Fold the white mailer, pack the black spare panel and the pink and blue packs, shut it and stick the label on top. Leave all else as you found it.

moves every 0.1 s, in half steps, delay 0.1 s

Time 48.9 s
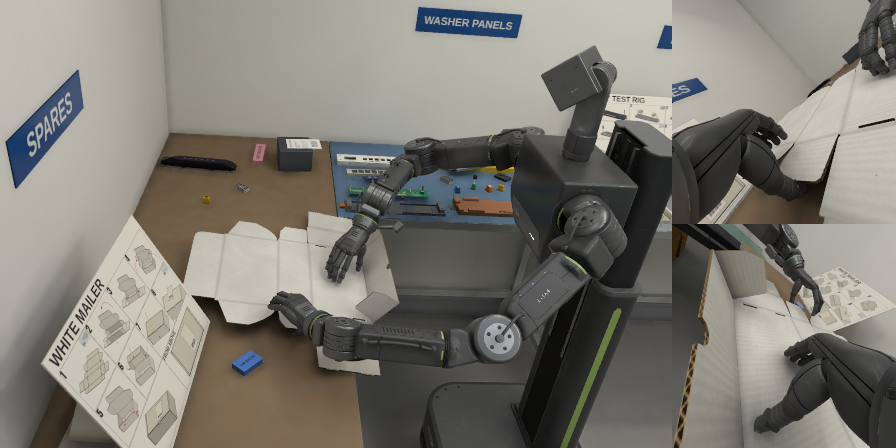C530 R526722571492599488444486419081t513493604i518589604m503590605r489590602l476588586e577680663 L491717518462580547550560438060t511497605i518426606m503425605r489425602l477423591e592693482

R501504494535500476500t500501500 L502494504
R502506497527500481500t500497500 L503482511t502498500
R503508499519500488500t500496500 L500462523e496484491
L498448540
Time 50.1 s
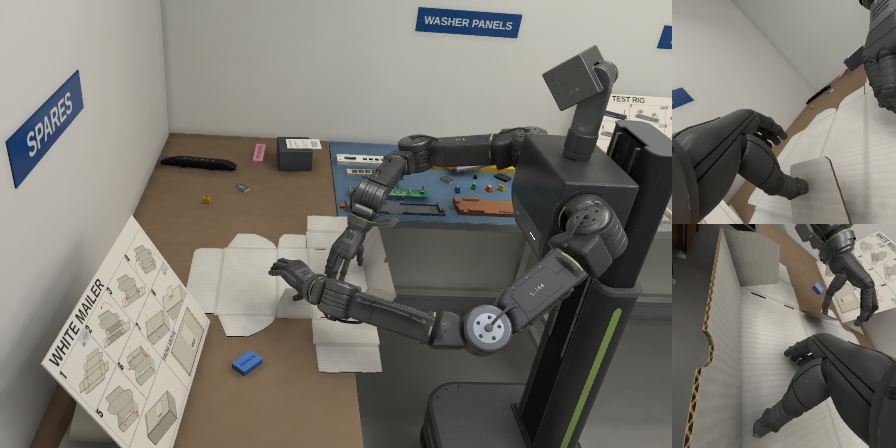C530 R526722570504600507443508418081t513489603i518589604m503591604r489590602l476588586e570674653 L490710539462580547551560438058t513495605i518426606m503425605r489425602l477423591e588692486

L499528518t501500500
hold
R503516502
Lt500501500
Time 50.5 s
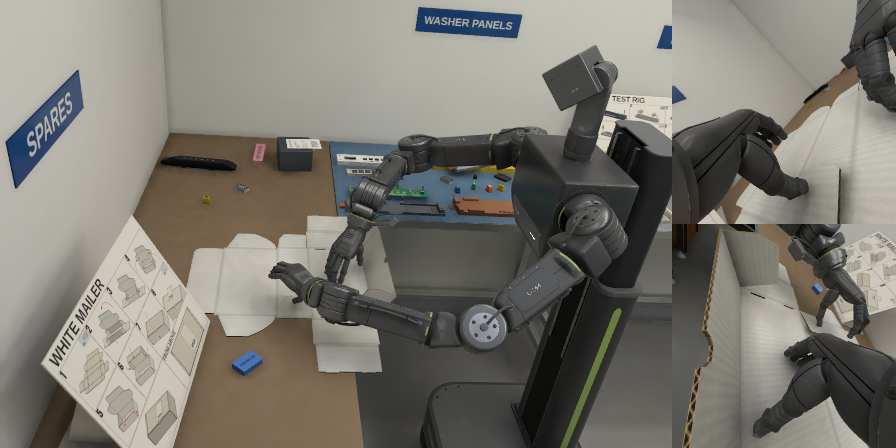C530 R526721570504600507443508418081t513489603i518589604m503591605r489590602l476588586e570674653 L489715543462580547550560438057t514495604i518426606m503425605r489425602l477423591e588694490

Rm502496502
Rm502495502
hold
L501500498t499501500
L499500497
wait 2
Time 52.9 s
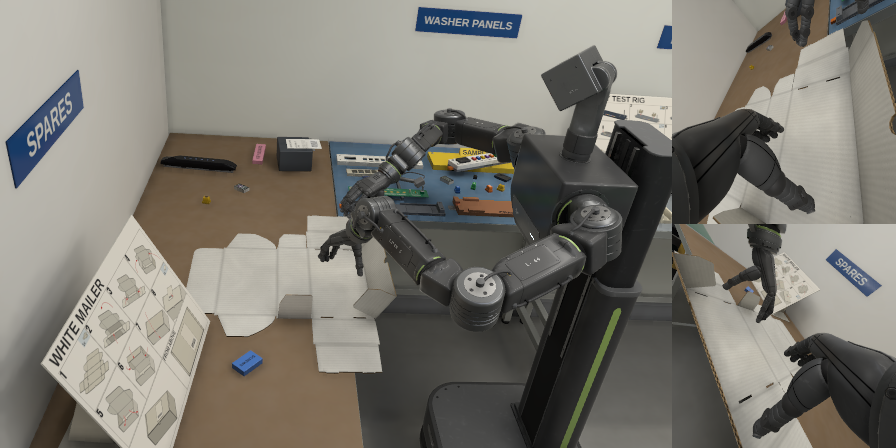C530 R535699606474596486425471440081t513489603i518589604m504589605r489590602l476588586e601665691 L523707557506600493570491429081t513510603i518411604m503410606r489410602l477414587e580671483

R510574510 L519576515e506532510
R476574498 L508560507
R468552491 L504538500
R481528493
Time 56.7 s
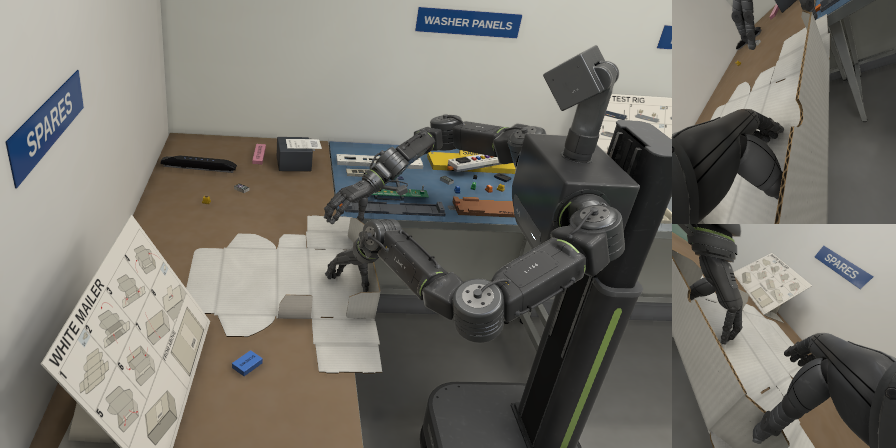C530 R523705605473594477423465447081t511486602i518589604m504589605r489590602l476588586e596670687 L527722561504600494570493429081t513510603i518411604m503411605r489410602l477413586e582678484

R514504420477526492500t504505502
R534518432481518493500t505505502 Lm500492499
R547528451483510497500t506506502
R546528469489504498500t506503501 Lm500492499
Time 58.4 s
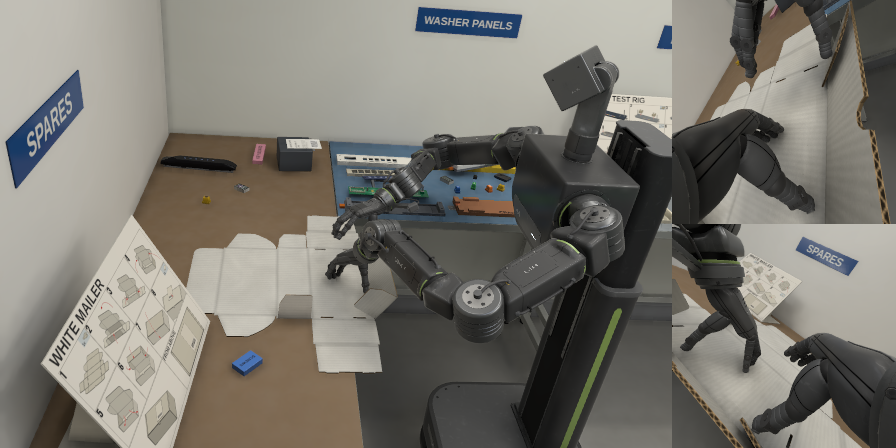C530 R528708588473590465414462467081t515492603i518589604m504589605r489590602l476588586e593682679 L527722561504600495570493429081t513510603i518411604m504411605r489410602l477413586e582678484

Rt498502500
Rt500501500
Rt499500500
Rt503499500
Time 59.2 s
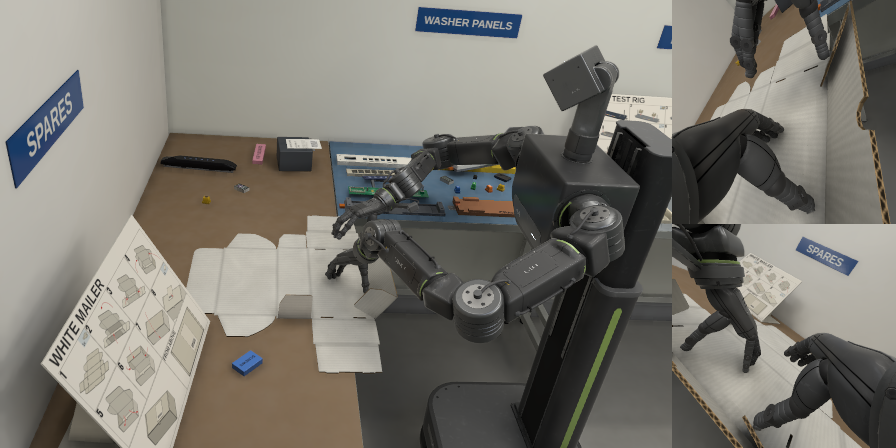C530 R528707588473590465414462467081t514494603i518589604m504589605r489590602l476588586e593682679 L527722561504600495570493429081t513510603i518411604m504410605r489410602l477413586e582678484

Rt501498499
R493500508501498498500t500504502i500497501m500497500r500497500l500498501
R469500533508494491500t498506502i500491501m500491500r500491500l500494503
R444500562513486482500t498505501i500488501m500488500r500488500l500492504 Lm499491500
R427500583517478482500i500490500m500489500r500489500
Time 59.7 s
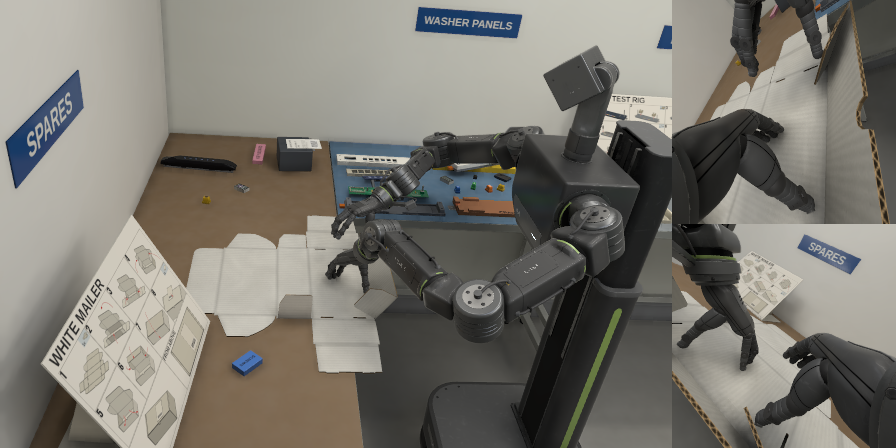C530 R526708590477591467413465465072t513498605i518582606m504584605r490584602l476584588e592681680 L527722561504600495570493429081t513510603i518411604m504410605r489410602l477413586e582678484

R424498588515472490500t500501499i500496500m500495500r500495500l500494503
R432498578512466503500t500503500i500498500m500497500r500497500
R442500568511462513500t500504500 L500514500498500496500
R449502561509460521500t500505501i500498500m500498500 L499508497507500504500m500491498
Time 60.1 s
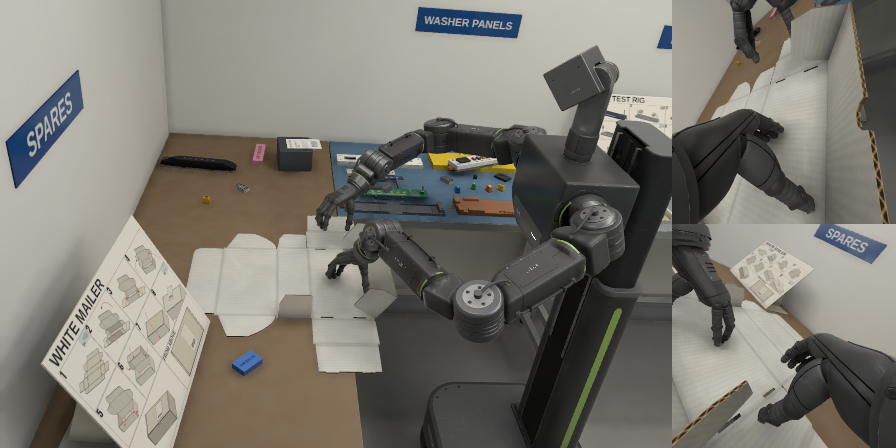C530 R515708604487595472419473448062t513501605i518575606m504576605r490576602l476577591e591671683 L527721561504600495570493429081t513510603i518411604m503411606r489410602l477413586e582678484

R449506556507460525500t500513500i500493500m500496500 L500504496515500513500
R442510552501462526500t500501500i500499500m500499500 L501500494524500523500
R437512545494464527500t500507500i500496500m500498500 L504494493528500528500m500501500
R430518534484468528500t500494499i500504500m500502500 L509496492531500530500m500506501
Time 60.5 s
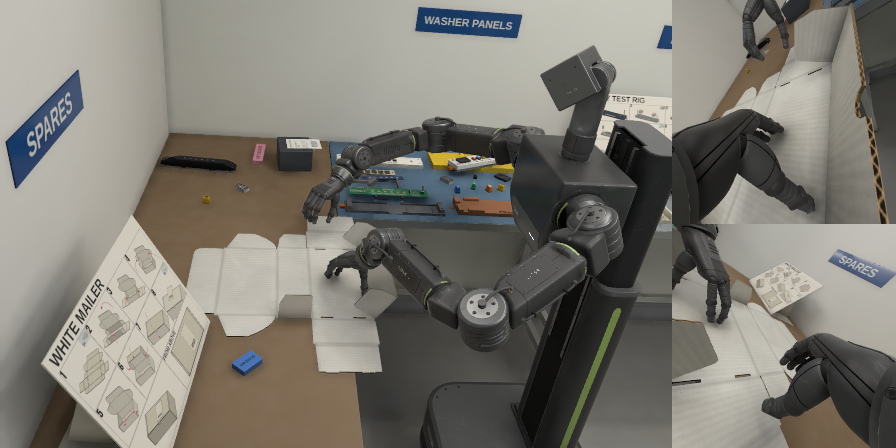C530 R505709614481594471437466430051t513509605i518572606m504573605r490575602l476577591e591670683 L526722561495600504570506429081t513510603i518411604m503402604r489410602l477413586e585680481

R423526522475474527500i500503500 L509502492530500529500m500507501
R416534514469478526500 L506506494520500521500m500505501
R419534509468482523500 Lm500503500
R446526501477488517500 L501502498
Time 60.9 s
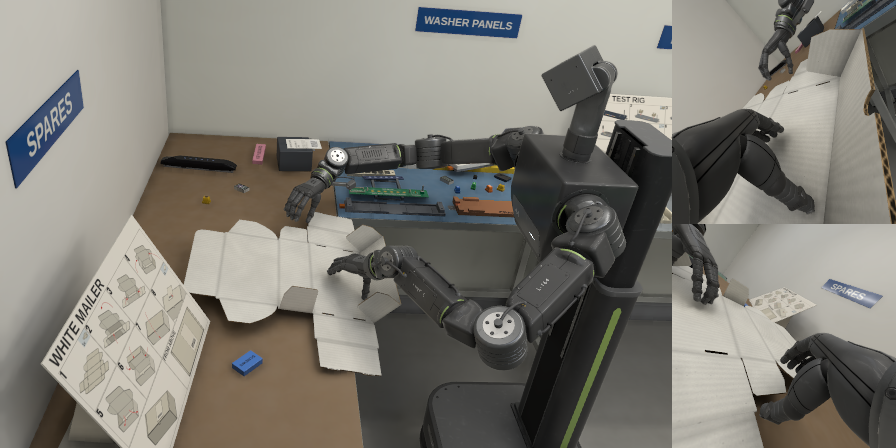C530 R491713618473585455454448428058t513504604i518574606m504575605r490575602l476577591e585681673 L527722560481596519568527431081t512511603i518411604m503409605r489410602l477413586e593685475

R476514498
hold
Lt500499500
hold
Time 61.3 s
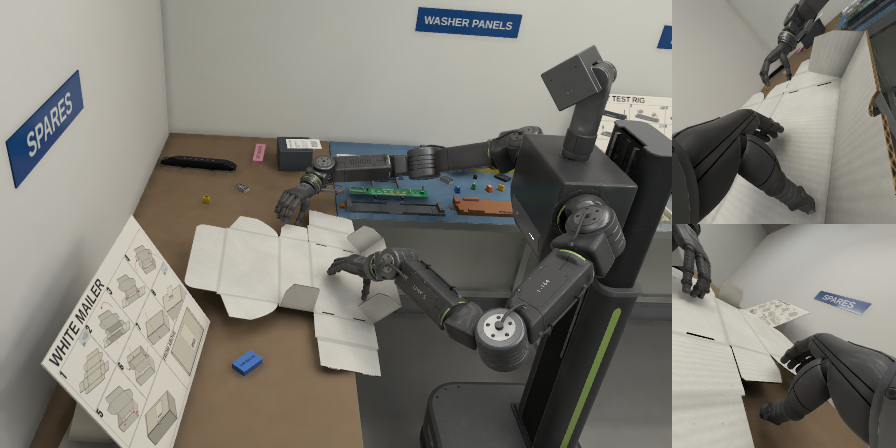C530 R486715618471580447460440431058t513504604i518574606m504575605r490575602l476577591e579685662 L526722560480596519568527432081t512511603i518411604m503410605r489410602l477413586e593686474

Lt501499500
Lt501498500
Lt501497501
R505498499 Lt501496501
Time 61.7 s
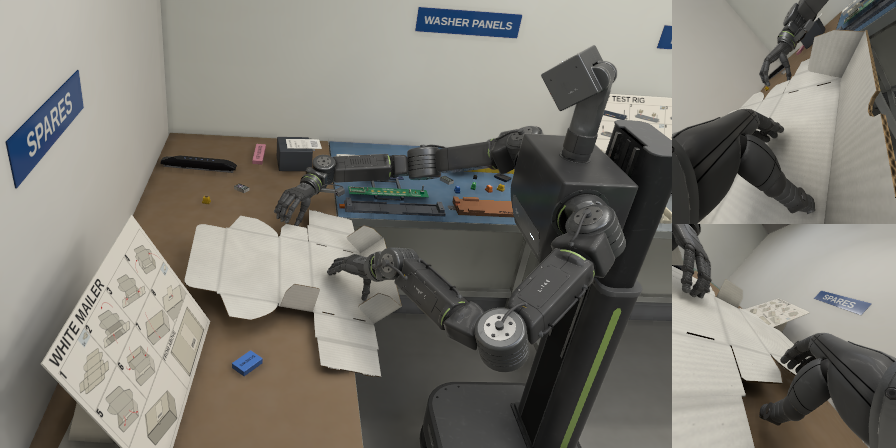C530 R486715618470580448460440431058t513504604i518574606m504575605r490575602l476577591e579685662 L527722560481596519568527432081t513510602i518411604m503410605r489410602l477413586e593686474

Lt501495502
Lt501494501
Lt501496501
hold
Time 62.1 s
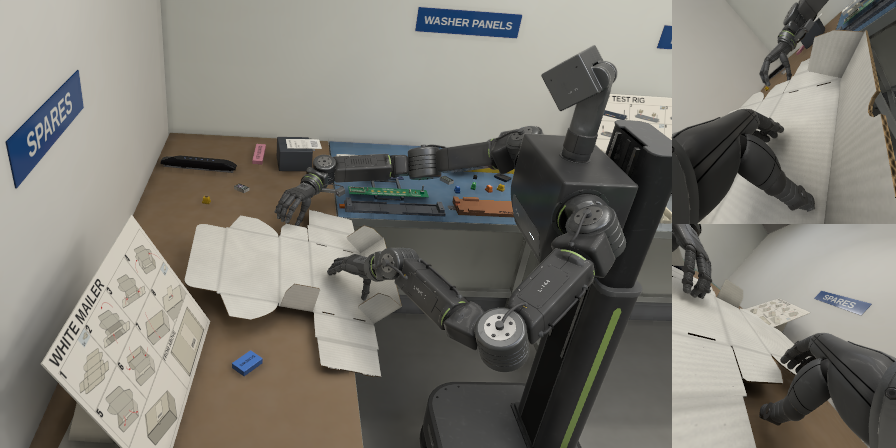C530 R487715618470580448460440431058t513504604i518574606m504575605r490575602l476577591e580685662 L527722560481596519568527432081t513509603i518411604m503410605r489410602l477413586e593686474

hold
Lt500498500
hold
hold
Lt500498501
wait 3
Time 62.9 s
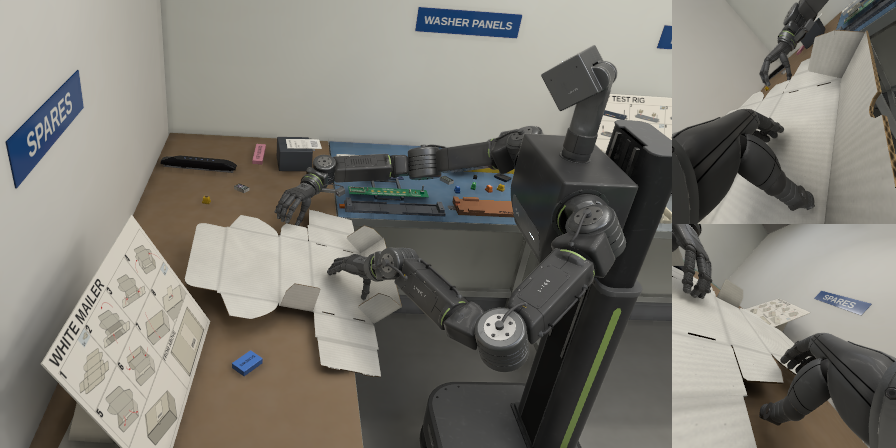C530 R487715618470580448460440431058t513504604i518574606m504575605r490575602l476577591e580685662 L526722560481596519568527432081t513508603i518411604m503410605r489410602l477413586e593686474

Lt499498500
Lt499499500
hold
hold
hold
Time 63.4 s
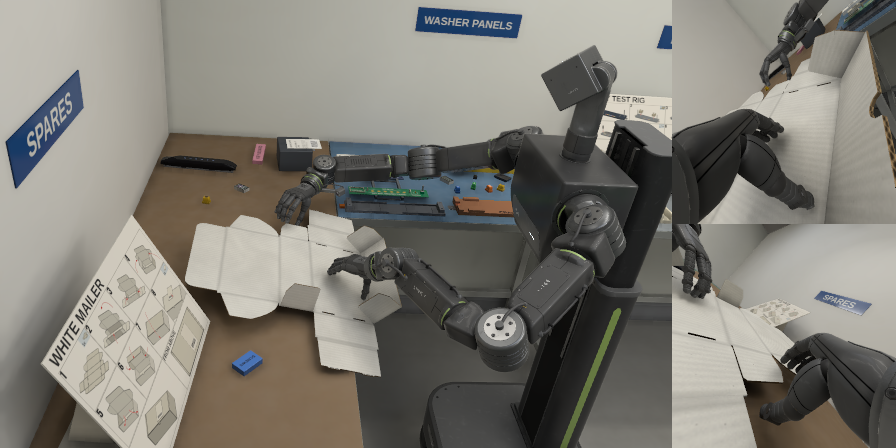C530 R487715618470580448460440431058t513504604i518574606m504575605r490575602l476577591e580685662 L527722560481596519568527432081t513508603i518411604m503410605r489410602l477413586e593686474

R499504478
R494510458
R490510441
R491506439e481498468 L501500498498502499500
R494500455 L500500500490502490500
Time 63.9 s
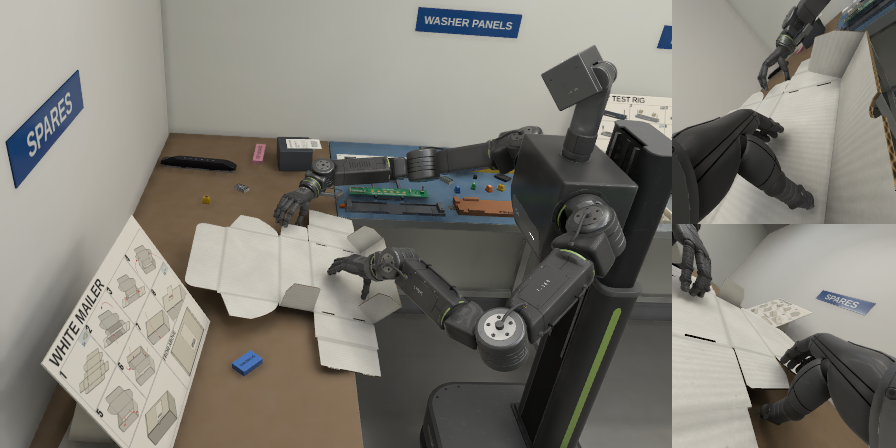C530 R485717613470580448460440431058t513504604i518574606m504575605r490575602l476577591e578686659 L527722560481596519568527432081t513508603i518411604m503410605r489410602l477413586e593686474

R499496474 L500500504480500479500
R502494489 L499500506473500471500
R503494495t501502501 L499498509470500469500
R504494498 L500502507470500469500
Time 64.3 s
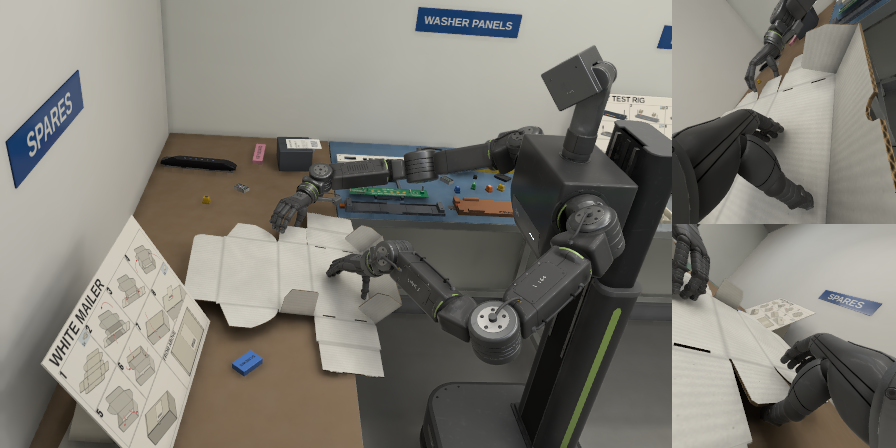C530 R484717607471580448460440430059t512503604i518574606m504575605r490575602l476577591e577685657 L526723560488598513569518430081t513508603i518411604m503410605r489410602l477413586e589683477

R505490496 L501504505472500472500t500501500
R505472484 L501506503480500482500t500503500
R505454468 Lm501501501
R506446450 L503512499494500494500t500502500
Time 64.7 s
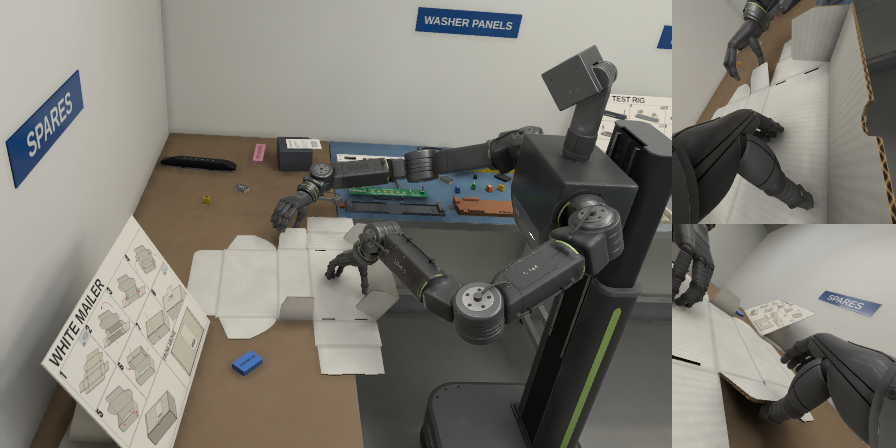C530 R485715606470580448460440431058t512504605i518574606m504575605r490575602l476577591e577685658 L527722561505600495570493429081t512509603i518411604m502409604r489410602l477413586e582678484

R506450437 Lm501501503
R507468428t501502500
R508488422 Lm502502503
R508512422
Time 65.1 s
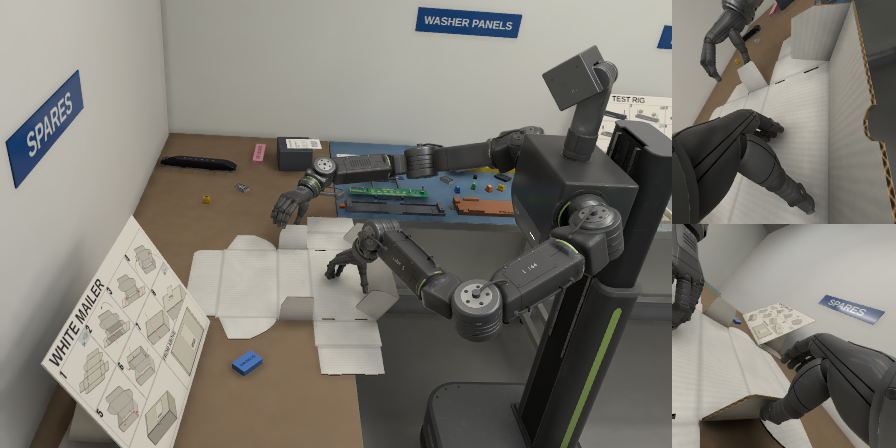C530 R485708599470580448460440430059t512503605i518574606m504575605r490575602l476577591e576683658 L526722561505600494570492429081t512510603i518411604m503409604r489410602l477413586e582678485

R508528426
R506542441 Lm502502502
R505546459e496518467
R504536477
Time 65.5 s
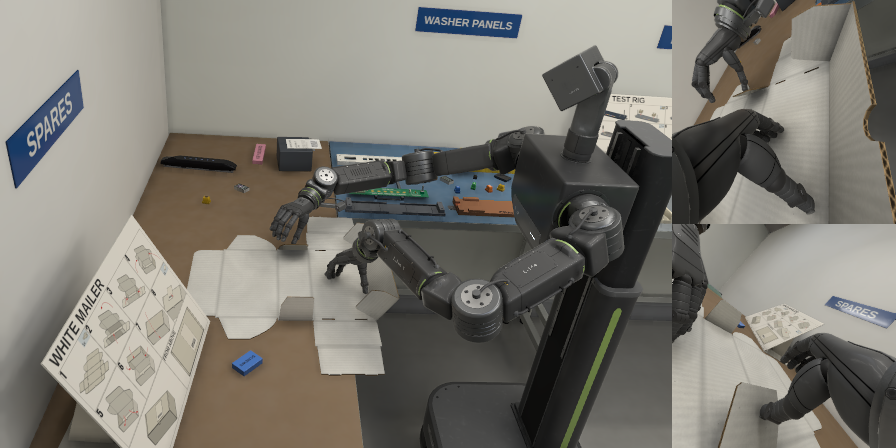C530 R486711585470580448460440430058t512504605i518574606m504575605r490575602l476577591e575685653 L526722561505600494570492429081t512510603i518411604m503410605r489410602l477413586e582678485

hold
Lm502503502
Rt501500499
hold
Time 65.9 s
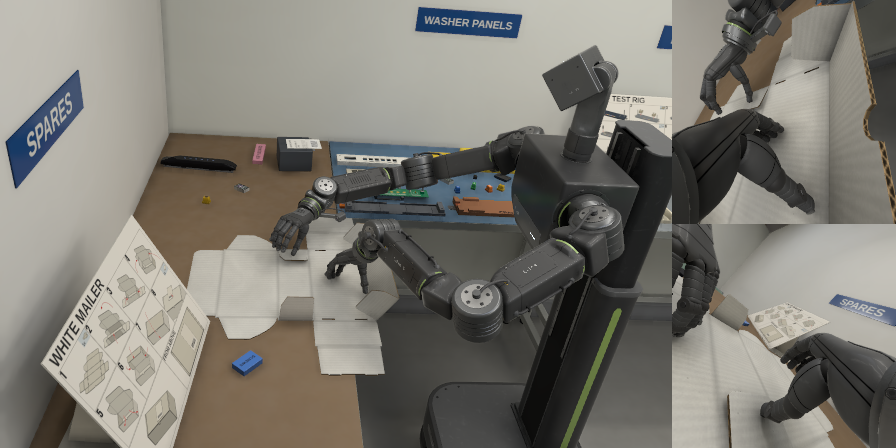C530 R487715582470580448460440430057t513505605i518574606m504575605r490575602l476577591e574686650 L526722561505600494570492429081t512510603i518411604m503410605r489410602l477413586e582678485

R500500500
Rt501499500
R500498500500498500500t500503500m500498500r500498500l500498500 L503514499
R503486506505490503500t500507501i500494500m500493500r500493500l500493500 L501500498
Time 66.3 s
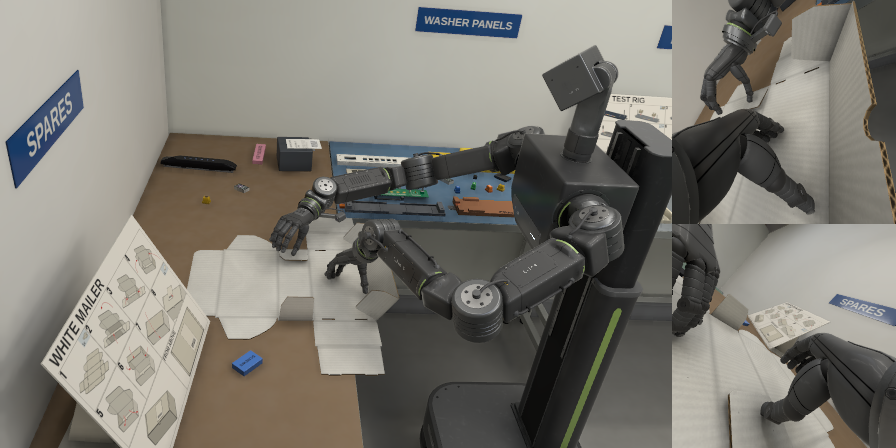C530 R487715582470580448460440430056t513506604i518574606m504575605r490575602l476576591e574686650 L526722561505600494570493429081t512511603i518411604m503410605r489410602l477413586e582678485

R506468513513478505500i500489500m500489500r500489500l500492500 L500482500
R508458523521470508500t500506501m500495500r500495500 L496474511504492493500m502504501
R508456530526466508500i500496500m500495500r500495500l500496500 L491474527511480493500m501503500
R508464539527466509500t499503500i500498500l500497500 L490482541518468492500m499499499
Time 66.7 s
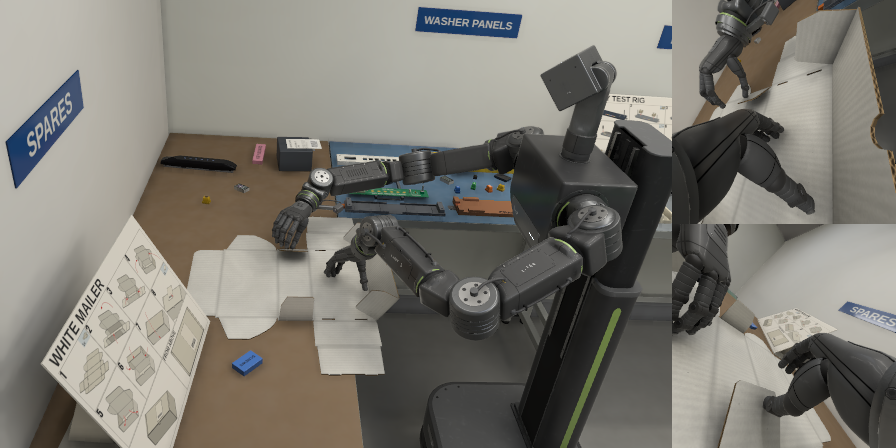C530 R487712584473582450469444424041t513512605i518565606m504566605r490566602l477568591e573683651 L526720561507600494571491430081t512511603i518411604m505412607r489410602l477413586e581677485

R506474545531466511500t500504499i500496499 L488490549520464493500m498497499e489512531
R504484549532468512500t501513497i500492498m500495499 L487496550522462494500e489512531
R503490548532472512500t500500499i500500499m500499500 L487498550522462494500
R503498539534476513500t500497501i500503501 L490498550525462493500
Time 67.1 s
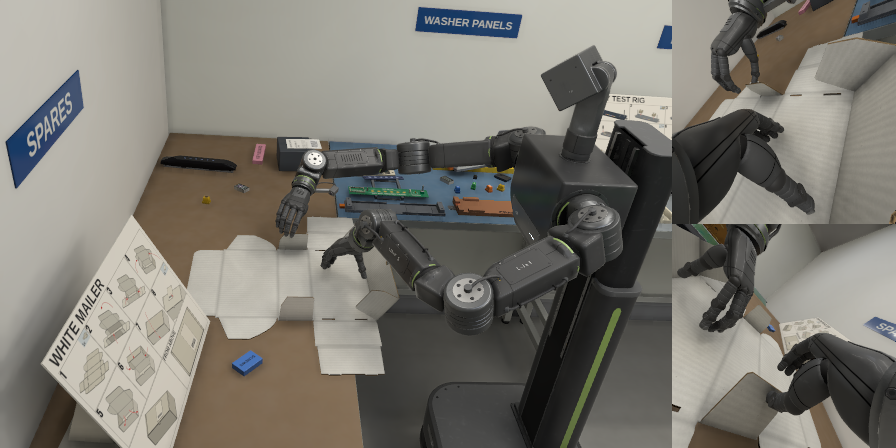C530 R488707592477589461490458410027t513521603i518559604m504561605r490564602l477565591e569675650 L524718570512599508584494446081t512511603i518411604m503411606r489410602l477413586e579678490

R504508525537482516500t499494501i500504501m500502500 L490496550525462493500
R505516515539486520500 L490496550525462493500
R505522507539490520500 L488496549522462494500
R507524504539490520500 L490506545519464495500
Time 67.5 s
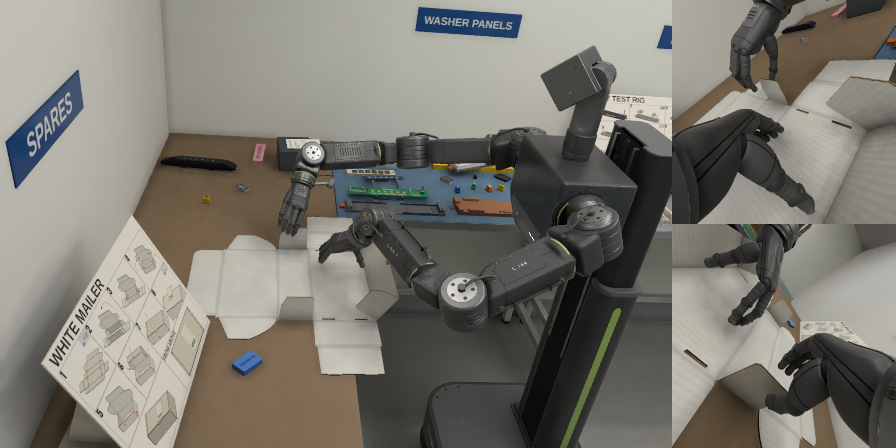C530 R488709597472594478503478402035t512516604i518563605m504563605r490564602l477565591e568671649 L522717579513596524594496465081t512510603i518411604m503410606r489410602l477413586e578681495

R506524501539492520500e497482505 L492518537516470496500
R504518500529494517500e498486503 L498530524513480498500
R504510500 L500538512507490500500
R503502499505498503500 L502532504
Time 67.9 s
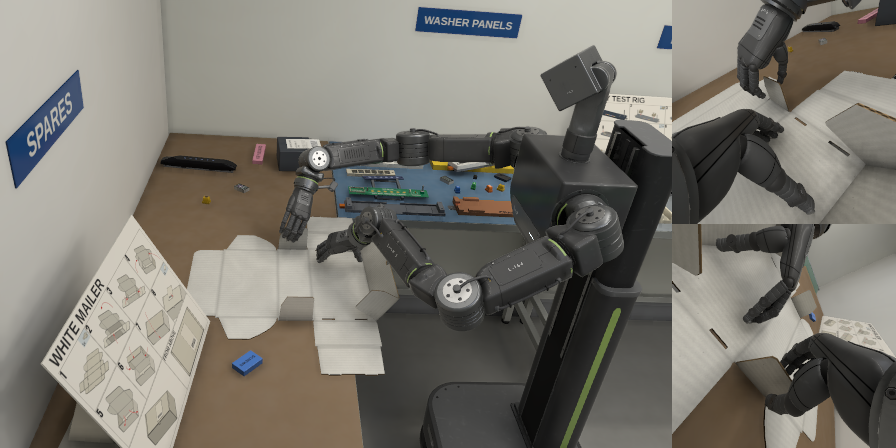C530 R488713599463593496508499400035t512515604i518563605m504563605r490564602l477565591e568668651 L520720586511593535598496480081t512510603i518411604m503410606r489410602l477413586e578686501

hold
L502518501r499501501
hold
Lm499501500r498502501
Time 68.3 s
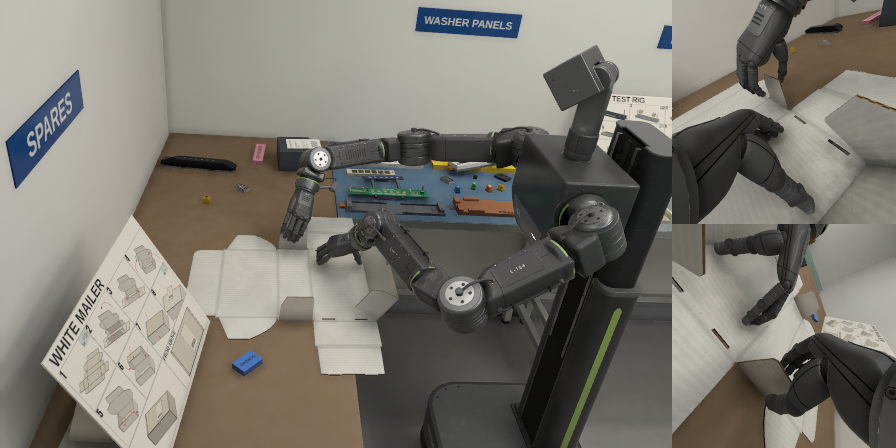C530 R488713598463593497509500400035t512515604i518563605m504563605r490564602l477565591e568668651 L520721586508593535598499482081t512510603i518411604m504410605r491408601l477413586e579688501

hold
Lr497502501
hold
R499502502
hold
Lm499500500r496502501
hold
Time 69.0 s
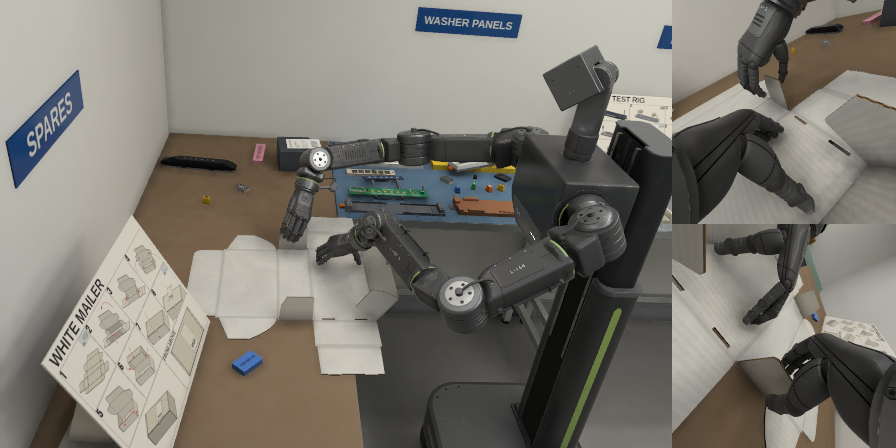C530 R488713599463593497509500400035t512515604i518563605m504563605r490564602l477565591e568668651 L520722586507593535598500482081t512510603i518411604m504410605r491409602l477413586e579688501

Lm498500500r496503502
hold
Lm499500500r496503502
hold
hold
Lm501500500r495503501
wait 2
Rt501510500i500496501m499496501
Ri501494500m499494499
Rt501510500i501493499m500493499
Rt501511499i501492498m500493498
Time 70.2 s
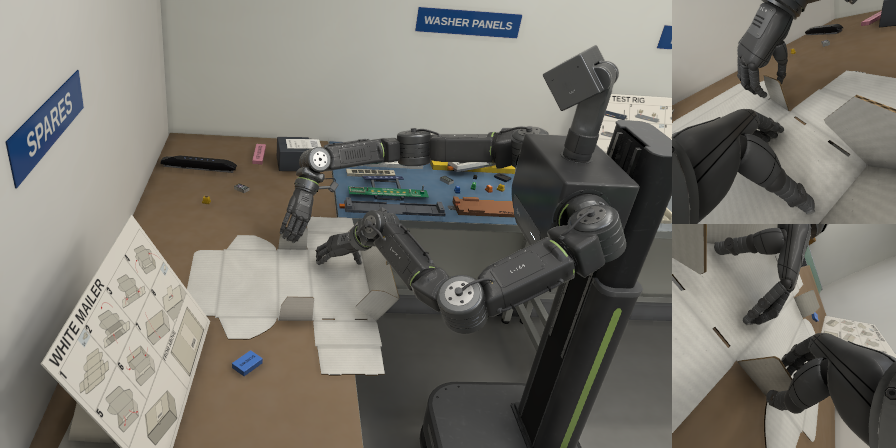C530 R488713599463593497509500400029t513520604i518561606m503561605r490564602l477565591e568668651 L520721586507593535598500482081t512510603i518411604m503410605r490410602l477413586e579688501

Rt501511499i500493499m500494499
Rt502512498m500494498
Ri499495499m500494498 Lr495504502
Rt501505499i499494499m501494499
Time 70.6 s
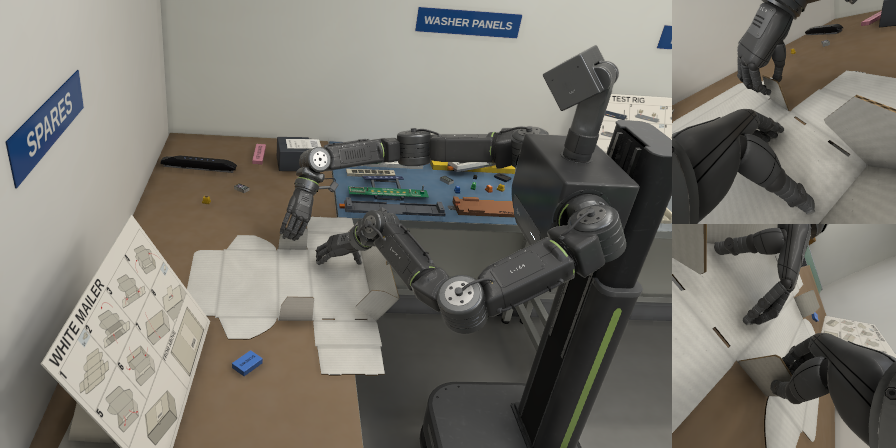C530 R488713599463593497509500400007t514533604i519552604m503553604r490564602l477565591e568668651 L520721586507593535598500482081t512510603i518411604m503410605r490410602l477413586e579688501

Rt500505499i499494499m501495499
Rt500507497i500494498m501495499
Rt500510496i500493497m500494498 Lr495504502
Rt500511495m500493497
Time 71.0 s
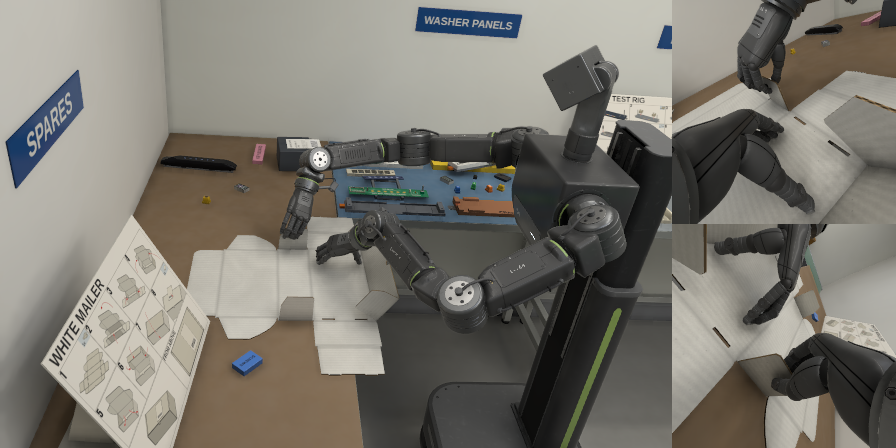C530 R488713599463593497509500400000t515536604i518548604m504548603r490564602l477565591e568668651 L520721586507593535598500482081t512510603i518411604m503410605r490410602l477413586e579688501

Rt499513495m500493496
Rt499515494m500492496
R506496501500500504500t500519491m500489493
R522486501499500513500t499520490 Lr495504501
R539478504498500520500
